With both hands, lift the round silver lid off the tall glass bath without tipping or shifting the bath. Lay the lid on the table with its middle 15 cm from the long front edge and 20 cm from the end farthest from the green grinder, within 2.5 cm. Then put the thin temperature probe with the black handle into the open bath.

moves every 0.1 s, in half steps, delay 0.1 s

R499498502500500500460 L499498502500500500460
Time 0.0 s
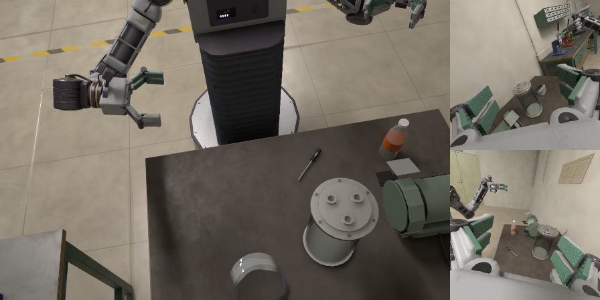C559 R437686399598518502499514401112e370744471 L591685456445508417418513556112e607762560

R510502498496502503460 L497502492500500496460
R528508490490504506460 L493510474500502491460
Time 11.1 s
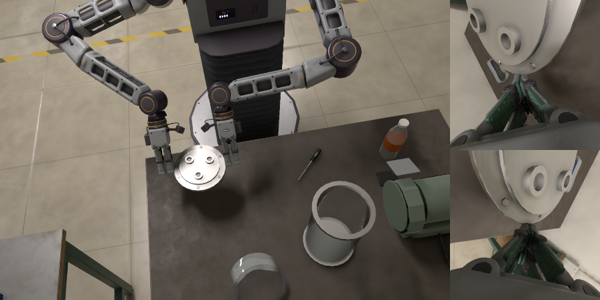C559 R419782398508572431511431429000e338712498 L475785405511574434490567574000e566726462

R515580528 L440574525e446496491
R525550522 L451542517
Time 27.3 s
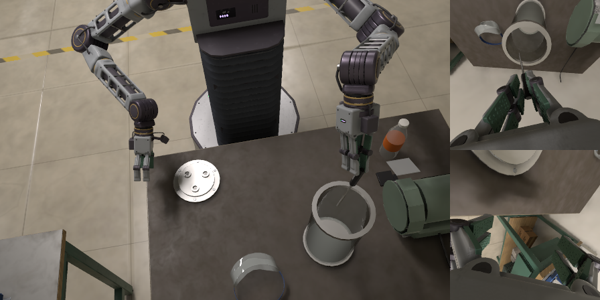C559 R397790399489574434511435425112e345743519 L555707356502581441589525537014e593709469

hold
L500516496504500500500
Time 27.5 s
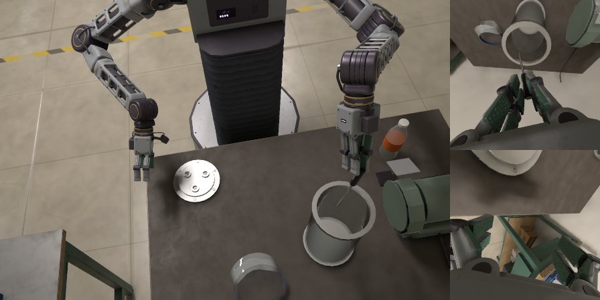C559 R397790399489574434511435425112e345743519 L555707355502581441589525537014e593709469

L498538490509500500500e479510489
L497562483513500500500e468514484
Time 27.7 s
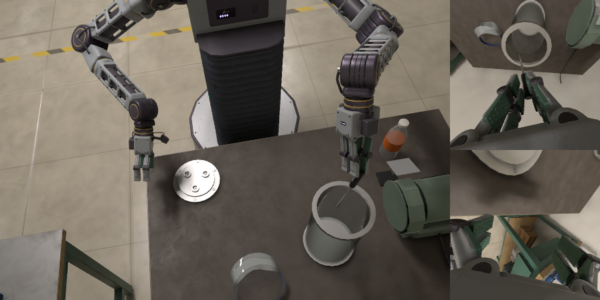C559 R397790399489574434511435425112e345743519 L555710355502582443589524538014e592709469

L495580479518500500500
L496590478520500501500
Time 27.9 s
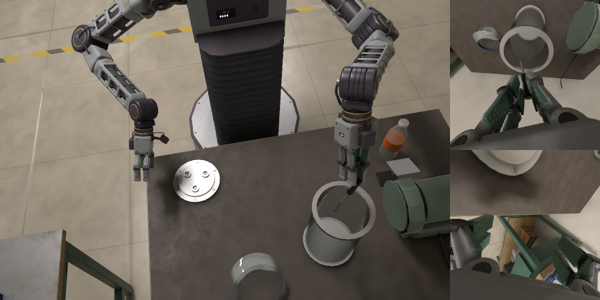C559 R397790399489574434511435425112e345743519 L554717352501586448589522539014e589710467

L496598478520500501500
L496598478518500500500
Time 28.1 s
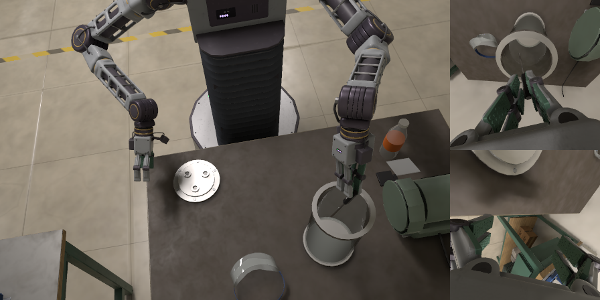C559 R397790399489574434511435425112e345743519 L554728349501590456589519541014e585711465

L495598479516500499500
L496598482513500500500
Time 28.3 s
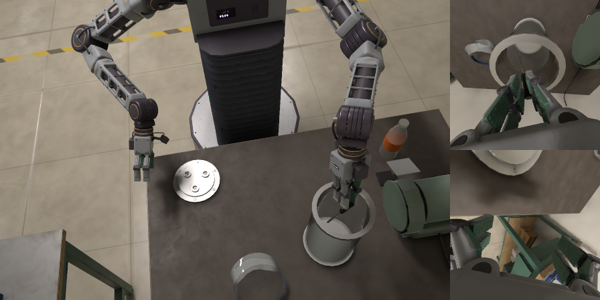C559 R397790399489574434511435425112e345743519 L553739347501593462589516542014e580712463

L498594486513500500500
L498580490509500500500
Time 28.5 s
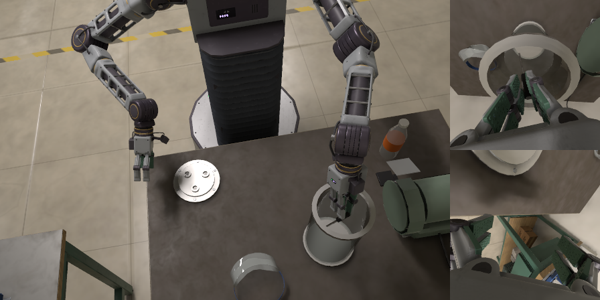C559 R397790399489574434511435425112e345743519 L553751344501595468589514543014e575713461

L498562495504500500500
L501546498503500499500
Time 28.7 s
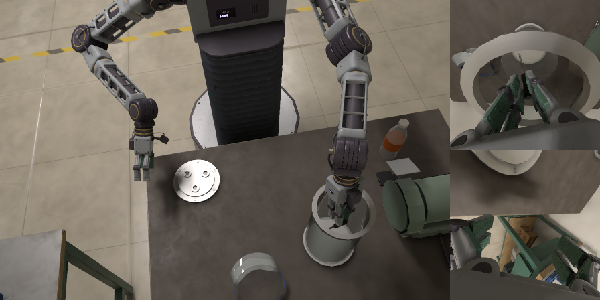C559 R397790399489574434511435425112e345743519 L552759343501596471589512543014e569713460

L502534501502500501500
L501528503
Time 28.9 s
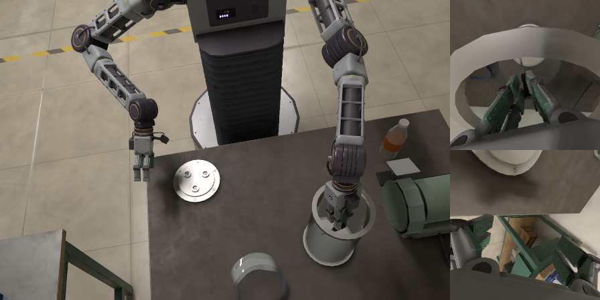C559 R397790399489574434511435425112e345743519 L552764343501596472589512543014e566713459

L502528505
L500516504
